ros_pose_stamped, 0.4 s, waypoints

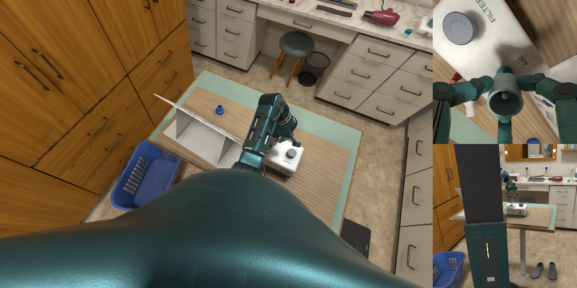R 517 -176 167, 0 0 -100, -4 100 0, 34, tips 0 -25 152, 22 13 152, -22 13 152. Base. Head 9 63. Camera 92 9 894, 45 7 -89, 15 -99 0
pose: {position: {x: 0.5172, y: -0.1760, z: 0.1668}, orientation: {x: -0.020, y: 1.000, z: 0.000, w: 0.001}}
gripper: {position: 0.0336}
thumb: {thumb_x: 0.0000, thumb_y: -0.0246, thumb_z: 0.1515}
index: {index_x: 0.0220, index_y: 0.0127, index_z: 0.1516}
middle: {middle_x: -0.0220, middle_y: 0.0127, middle_z: 0.1517}
base: {forward: 0.0000, left: 0.0000, turn_left: 0.000}
head: {pan: 0.150, tilt: 1.098}

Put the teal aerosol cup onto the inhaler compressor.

pose: {position: {x: 0.5189, y: -0.1757, z: 0.1581}, orientation: {x: -0.020, y: 1.000, z: 0.000, w: 0.001}}
gripper: {position: 0.0192}
thumb: {thumb_x: 0.0000, thumb_y: -0.0107, thumb_z: 0.1462}
index: {index_x: 0.0026, index_y: 0.0021, index_z: 0.1423}
middle: {middle_x: -0.0026, middle_y: 0.0020, middle_z: 0.1422}
